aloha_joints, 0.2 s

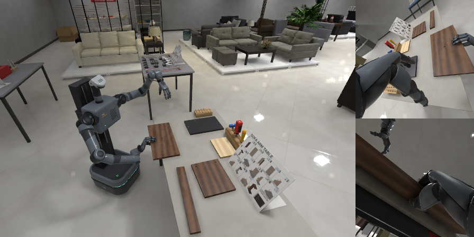R joints 43 35 -83 79 -105 -72 158, 539 62 729, 80 60 0, -1 2 100, 11, tips 16 33 123, 25 61 125, 6 61 125, -14 61 121. L joints 17 78 31 114 96 -101 5, 463 405 999, -1 -1 -100, -91 42 1, 96, tips 17 13 122, 29 -106 123, 6 -107 125, -18 -107 121. Torso joints 429. Base. Camera 1258 -988 1799, -35 75 -56, 91 41 -1
[0.294, 1.354, 0.534, 1.986, 1.674, -1.759, 0.083, 1.00, 0.017, 0.013, 0.122, 0.029, -0.106, 0.123, 0.006, -0.107, 0.125, -0.018, -0.107, 0.121, 0.758, 0.619, -1.455, 1.375, -1.829, -1.249, 2.761, 0.12, 0.016, 0.033, 0.123, 0.025, 0.061, 0.125, 0.006, 0.061, 0.125, -0.014, 0.061, 0.121, 0.429, 0.000, 0.000, 0.000]

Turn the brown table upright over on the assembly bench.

[0.294, 1.354, 0.534, 1.986, 1.674, -1.758, 0.083, 1.00, 0.017, 0.013, 0.122, 0.029, -0.106, 0.123, 0.006, -0.107, 0.125, -0.018, -0.107, 0.121, 0.758, 0.630, -1.454, 1.396, -1.817, -1.231, 2.751, 0.00, 0.024, 0.076, 0.097, 0.023, 0.033, 0.111, 0.006, 0.045, 0.117, -0.013, 0.054, 0.118, 0.429, 0.000, 0.000, 0.000]
